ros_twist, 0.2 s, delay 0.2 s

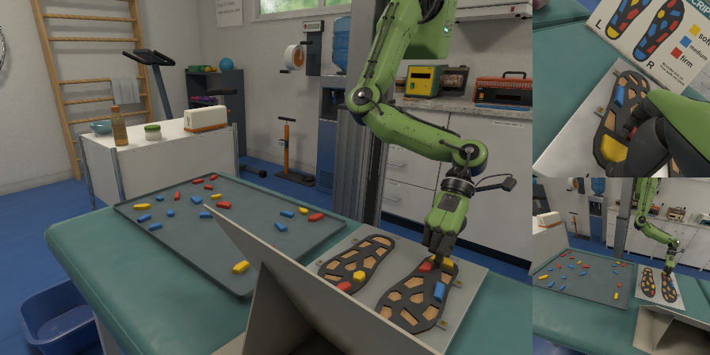R 345 -520 34, 0 0 -100, -4 -100 0, 21, tips 15 22 125, 15 72 125, 7 43 72, -10 40 65. Base. Camera 473 -1204 452, -64 68 -36, 73 68 -2

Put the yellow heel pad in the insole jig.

twist: {linear: {x: 0.004, y: 0.001, z: 0.022}, angular: {x: 0.00, y: 0.00, z: 0.00}}
gripper: {position: 0.020}
thumb: {thumb_x: 0.000, thumb_y: 0.000, thumb_z: 0.000}
index: {index_x: 0.004, index_y: -0.005, index_z: -0.003}
middle: {middle_x: 0.000, middle_y: 0.000, middle_z: 0.000}
ring: {ring_x: 0.000, ring_y: 0.000, ring_z: 0.000}
cmd_vel: {linear: {x: 0.000, y: 0.000}, angular: {z: 0.00}}
